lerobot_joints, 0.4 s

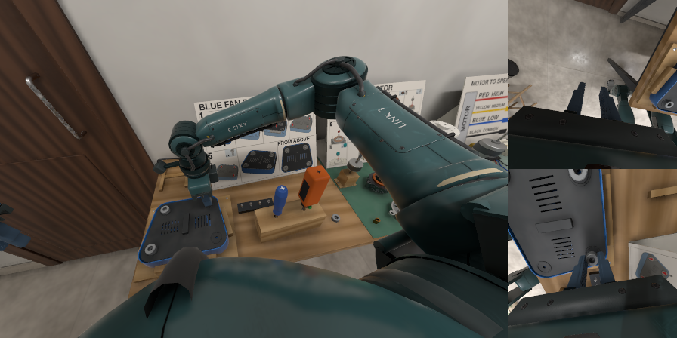R joints 98 11 -109 94 -83 72 -6, 420 9 84, 0 0 -100, 100 -5 0, 20. L joints 117 78 -119 108 94 -86 -158, 398 403 145, 0 1 -100, -12 -99 -1, 27. Torso joints 351. Base. Head -19 46. Camera 105 -27 500, 66 -23 -72, -33 -94 0
{"right_j1.pos": 97.8, "right_j2.pos": 11.4, "right_j3.pos": -108.9, "right_j4.pos": 94.5, "right_j5.pos": -83.1, "right_j6.pos": 72.2, "right_j7.pos": -6.2, "right_grip.pos": 18, "left_j1.pos": 117.0, "left_j2.pos": 77.9, "left_j3.pos": -119.3, "left_j4.pos": 108.4, "left_j5.pos": 94.0, "left_j6.pos": -85.9, "left_j7.pos": -158.2, "left_grip.pos": 25, "t1.pos": 350.9, "forward.pos": 0.0, "left.pos": 0.0, "turn_left.pos": 0.0, "pan.pos": -19.3, "tilt.pos": 45.8}

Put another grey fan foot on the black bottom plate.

{"right_j1.pos": 96.2, "right_j2.pos": 10.9, "right_j3.pos": -109.8, "right_j4.pos": 93.6, "right_j5.pos": -84.5, "right_j6.pos": 71.0, "right_j7.pos": -6.8, "right_grip.pos": 11, "left_j1.pos": 117.0, "left_j2.pos": 77.9, "left_j3.pos": -119.3, "left_j4.pos": 108.4, "left_j5.pos": 94.0, "left_j6.pos": -85.9, "left_j7.pos": -158.2, "left_grip.pos": 25, "t1.pos": 350.9, "forward.pos": -0.3, "left.pos": -0.1, "turn_left.pos": 0.0, "pan.pos": -19.2, "tilt.pos": 45.7}
